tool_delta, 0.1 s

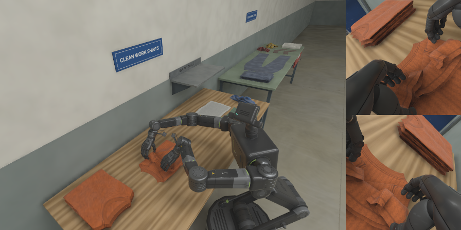R -213 987 1053, 5 100 6, -60 8 -80, 60, tips 15 9 124, 21 84 125, 4 84 125, -12 83 122, -28 86 109. L -83 988 953, -6 97 24, 88 -7 47, 60, tips 15 -10 124, 21 -85 126, 4 -84 126, -13 -84 122, -28 -87 110. Base. Camera 1045, -3 53 85, 100 5 0

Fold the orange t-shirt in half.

R501496500494500500501t500500500i500500500m500500500r500501500l500500500 L504503501505497501501t500500500i500500500m500500500r500499500l500500500 B500500500
